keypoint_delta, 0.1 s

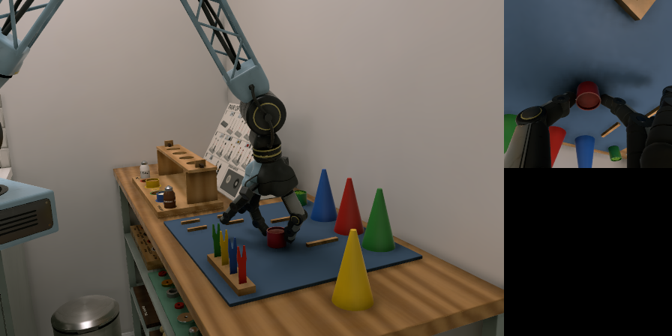R 41 366 989, 9 98 19, -80 -5 60, 41, tips 0 -33 177, 30 125 157, 0 31 178, -30 122 160. Base. Camera 411, -1 22 98, 100 4 0

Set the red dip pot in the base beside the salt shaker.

R500500500487499510513501490t500508497i500493506m500486496r500495504 B500500500
